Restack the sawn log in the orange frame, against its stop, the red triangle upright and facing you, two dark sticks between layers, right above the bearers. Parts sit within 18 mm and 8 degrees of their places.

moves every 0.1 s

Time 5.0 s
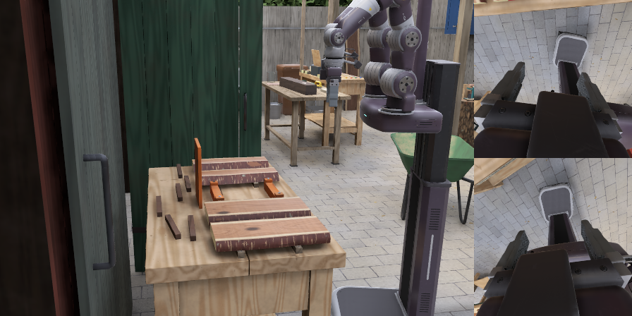C515 R598558743500600500509500600094e648467779 L586563677500600499509501600094e642467691

R501499501 L501499501
B498504505
B494516517
B488531533
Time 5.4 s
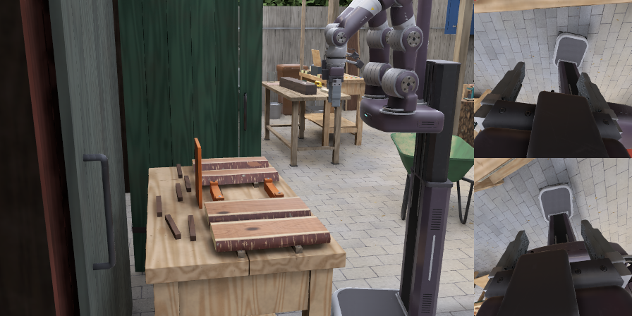C515 R599558741500600499507501600094e648467776 L588563674500600499507501600094e644467688

B482543546
B478550555
B477553558
B479548553
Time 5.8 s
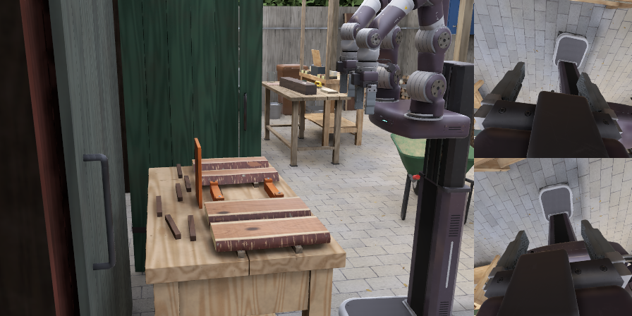C515 R608558703500600500490500600094e650467752 L609563635500600500490500600094e659466664

R500500506 B483539543
R498500508 L498498508 B490525528
hold
hold
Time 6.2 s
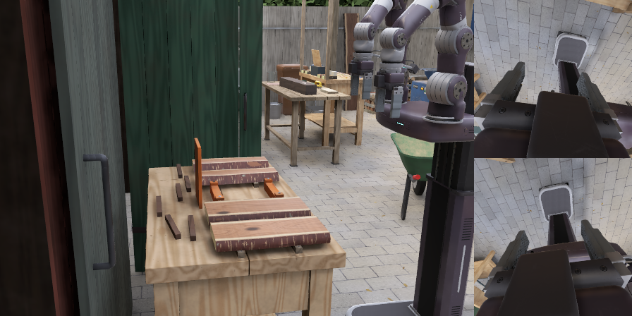C515 R615558690499600500483500599094e653467738 L620563623500600500484500599094e670466652

hold
hold
hold
hold
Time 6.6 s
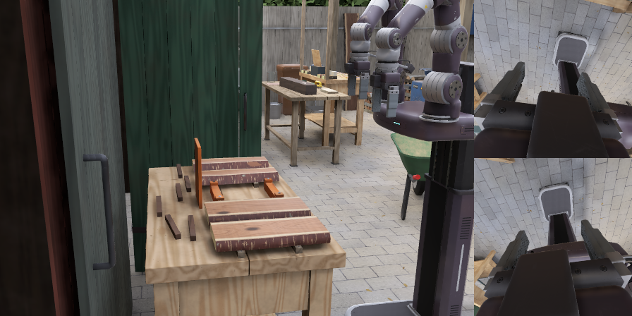C515 R613558692500600500484500599094e652467738 L618563625500600499484501599094e669467652

hold
hold
hold
hold
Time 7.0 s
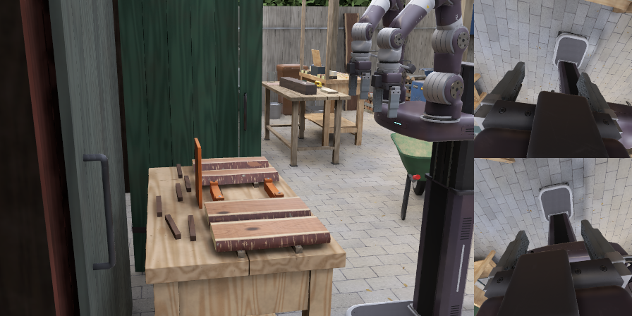C515 R613558692500600500484500599094e652467738 L618563624500600499484501599094e669467652

R499501502499501501500 L501500500500498500500
R492510505496508503500 L507506490500489500500
R482522511492516506500 L514512481500477500500
R470535517488523510500 L519518474500463500500
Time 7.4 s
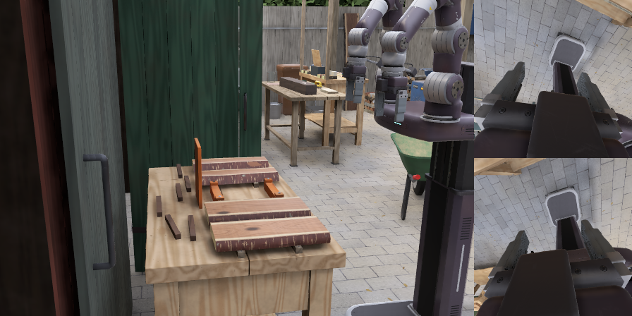C515 R608565694493599492499508600094e652467739 L622566618500600500462500593094e668467651

R462544522484527514486 L521522472500453500460
R461544523483524517500 L520522474499452500460
R464540522485519519500 L518519478499455499460
R465539521485517520500e471521491 L518517480499456499478e496502492
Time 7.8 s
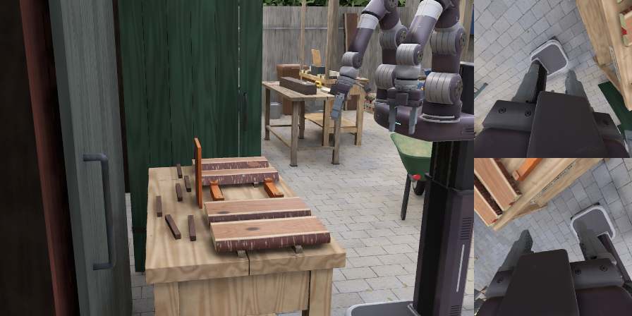C515 R594581702470593478523529593080e645471738 L629574609500600500417500556049e665469644

R461544524483519522500e455535487 L519518480500451499500e494504482
R457546528479522524500 L519520480500447500500
R458546528476526524500 L518520480499445499500
R459547529473526522500 L520521480499445499500
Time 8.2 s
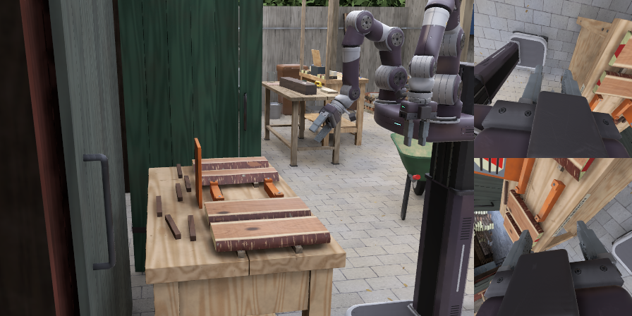C515 R575603713432566469535567565080e621491732 L637584599500600500403500476036e662471636

R461546530472524522500 L521521480499446499500
R463547531472522522500 L525524480499446500500
R465548532474519521500 L529527479499446500500
R467547533476516520500 L534530477500447500500
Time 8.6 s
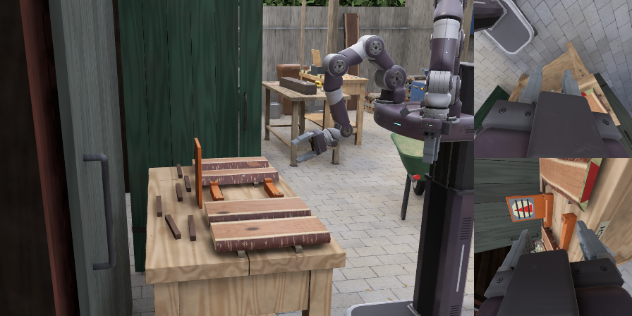C515 R558623726408530474524594525080e601532738 L648595590499600500447500415036e662476624

R469545531480513518500 L538532476500453499500
R471539526484510515500 L538530479499461499500
R473528519489507511500 L534524486499472499500
R480517512493504506500 L524516493499484499500
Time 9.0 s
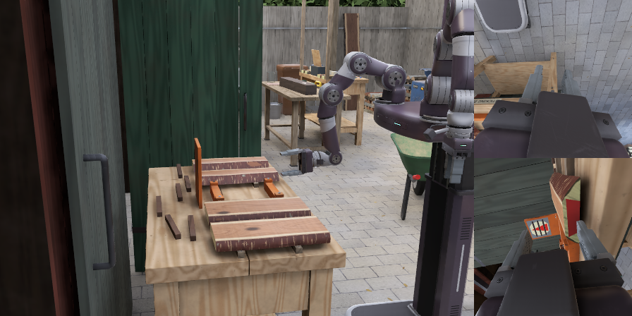C515 R546637735402506482506600503080e599563746 L662606582500600501494501400036e667484611

L512507497499493499500
hold
R500500501500500500500 L502499501
hold
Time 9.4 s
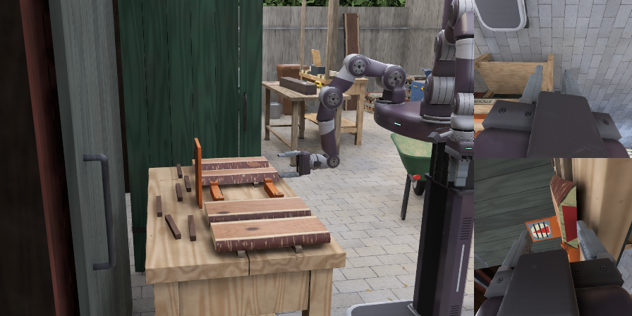C515 R545638736402505482505600501080e600566746 L663607582500600500498500400036e668485609

hold
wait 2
R502499501 L502498502
hold
hold
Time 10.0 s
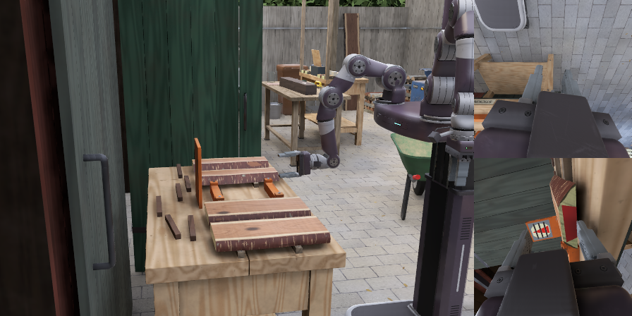C515 R545638736402506482505600501080e600566746 L664607582500600500498500400036e668485609

hold
R496502500
R492504498500501500500
R490506498
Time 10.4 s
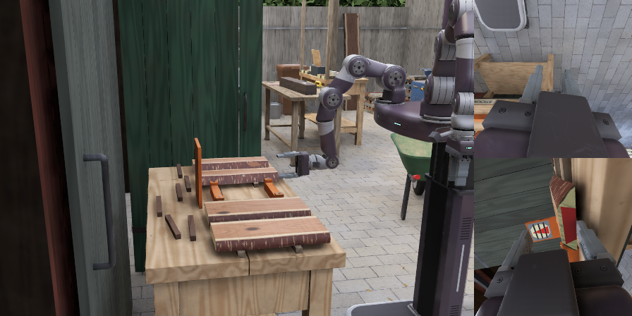C515 R544638736402505482505600501080e599567746 L664607582500600500498500400036e668485609

R489505498
R482503497499500501500
R474500496499500502500
R471499495500500502500
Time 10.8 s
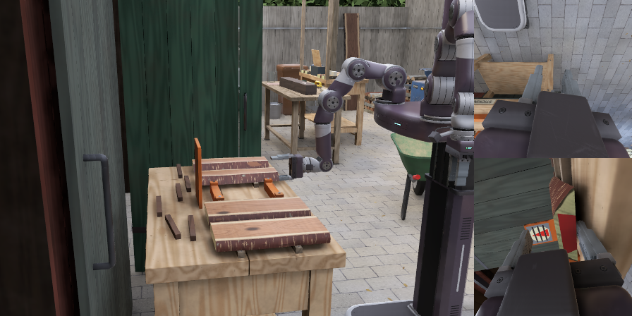C515 R536640734402504483504600500079e598570744 L664607582500600500498500400036e668485609

R471499495500500502500
R478499497499500502500
R486499499
R493500500
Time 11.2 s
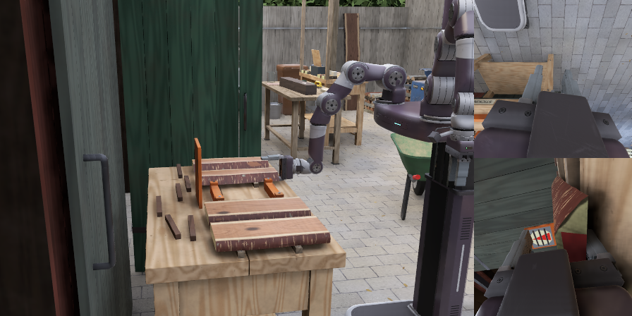C515 R526640732401501483501600500079e597572744 L664607582500600500498500400036e668485609

R497500500500500500460
R498499500500500501460
R498498500500500501460
R499496501500500500460
